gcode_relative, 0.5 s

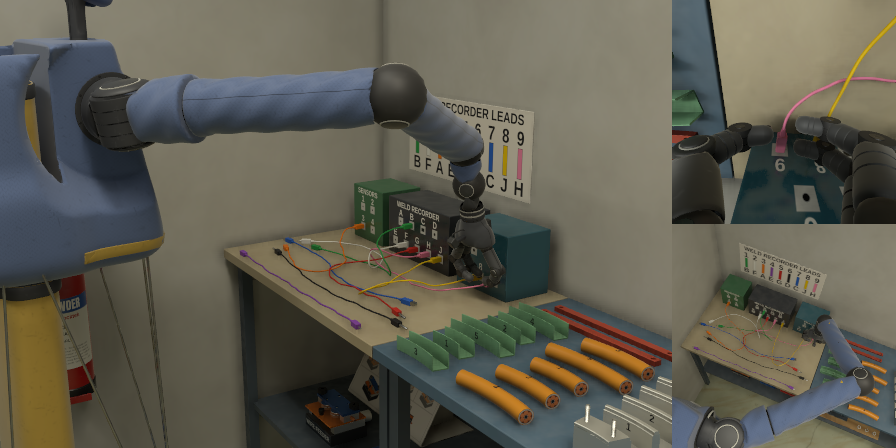R 864 -457 53, 22 5 -97, -1 100 5, 24, tips 0 -24 158, 15 23 160, -15 23 160. Base. Camera -502 -1916 739, 52 81 -26, 84 -55 -2

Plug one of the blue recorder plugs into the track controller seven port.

G91 G1 X-64.9 Y22.3 Z29.7 A-0.7 B0.3 C-14.9 S23.9
M100 (base) 0.0 0.1 0.0
